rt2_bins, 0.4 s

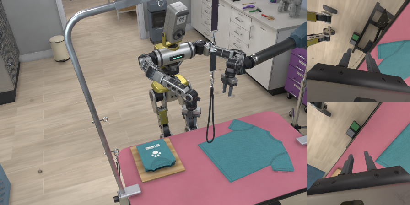R 590 -141 986, 1 0 -100, 69 73 1, 33. L 480 182 1047, 3 -13 -99, 99 13 1, 43. Base. Camera 1904 -838 2189, -78 27 -57, 38 92 -8

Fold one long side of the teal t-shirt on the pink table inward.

0 128 128 128 128 128 128 179 138 117 95 145 131 97 181 128 128 128
